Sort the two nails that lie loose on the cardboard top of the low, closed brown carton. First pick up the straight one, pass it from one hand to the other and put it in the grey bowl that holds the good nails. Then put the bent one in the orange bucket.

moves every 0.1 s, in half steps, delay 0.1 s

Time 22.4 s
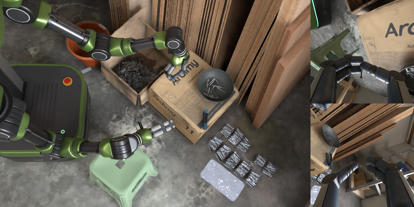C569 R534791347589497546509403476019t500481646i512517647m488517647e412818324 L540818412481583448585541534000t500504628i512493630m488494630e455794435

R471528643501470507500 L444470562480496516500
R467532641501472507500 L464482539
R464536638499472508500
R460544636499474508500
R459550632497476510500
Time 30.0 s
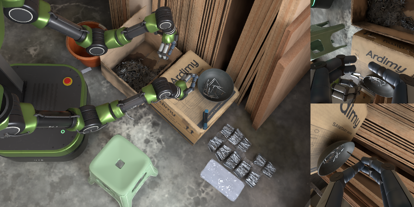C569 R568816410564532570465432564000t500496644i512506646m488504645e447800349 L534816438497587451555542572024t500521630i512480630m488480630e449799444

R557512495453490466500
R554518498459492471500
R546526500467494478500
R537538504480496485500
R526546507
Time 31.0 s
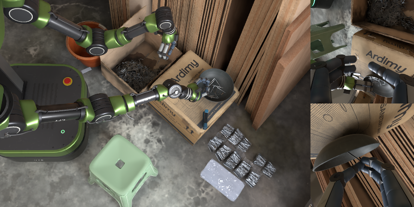C569 R586832411568539563447467578000t500496644i512506646m488504645e461785356 L534816438497587451555542572024t500521630i512480630m488480630e449799444

hold
hold
hold
hold
Rt500507497i500490495
hold
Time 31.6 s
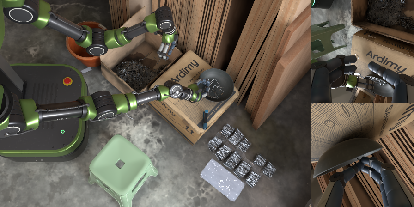C569 R586835412568539562447467578000t500496644i512506646m488504645e464780358 L534816438497587451555542572024t500521630i512480630m488480630e449799444

hold
R496496498 L499498498
hold
hold
hold
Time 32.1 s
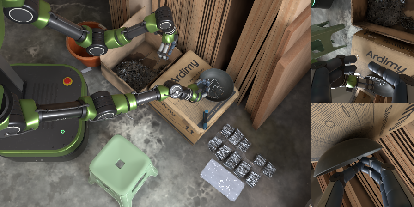C569 R586834412568539562447467578000t500496645i512506646m488503645e464781357 L534816438497587451555542572024t500521630i512480630m488480630e449799444

Rt500505497i500493497m500496498
Rt500502499i500498499m500499499
Rt500499500i500501500m500501500
Rt500498500i500502500m500502500
Rt500497500i500503500m500503500
Rt500496500i500504500m500505500
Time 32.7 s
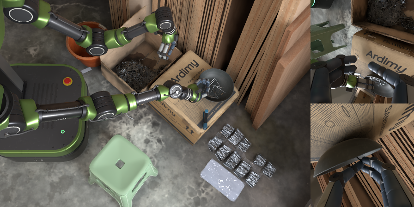C569 R586834412568539562447467578000t500494645i512508646m488505645e463781357 L534816438497587451555542572024t500521630i512480630m488480630e449799444

Rt500487500i500511500m500511501
Rt500489500i500509500m500510501
Ri500506500m500508501
hold
hold
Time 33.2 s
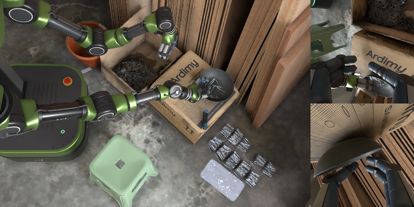C569 R586834412568539562447467578017t500482645i512517646m488515646e463781357 L534816438497587451555542572024t500521630i512480630m488480630e449799444

hold
Rm500501500
hold
R499494498
R495480494498502501500
R491460489
R492432483500502500500
R501410476502502496500 L501500494500498500500
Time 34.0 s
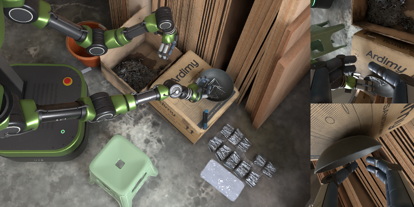C569 R586832411568540562448467579019t500481645i512517646m488517646e462784357 L534816438497587451555543572024t500521630i512480630m488480630e449799444

R522418447503506495500 L507510479502492506500
R538440413503512495500 L515524460506482513500
R547464386503516495500 L521538437509470521500
R548472377503518495500 L523550420514462524500
R546476374501518494500 L522556409521456524500
